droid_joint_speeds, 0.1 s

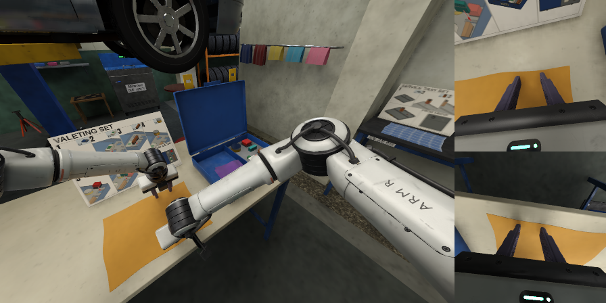R joints 93 -3 -118 95 -115 56 -99, 428 104 21, 33 18 -93, -49 87 0, 48. L joints 94 22 -125 74 -101 57 -91, 621 211 22, 33 18 -93, 48 -87 0, 48. Torso joints 375. Base. Camera 156 -12 560, 80 -11 -59, -13 -99 0

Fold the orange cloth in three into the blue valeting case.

[-0.04, -0.05, -0.02, -0.07, -0.01, -0.01, -0.01, 0.63, -0.02, 0.00, 0.00, -0.03, 0.00, -0.02, -0.01, 0.63, 0.000, 0.000, 0.000, 0.00]
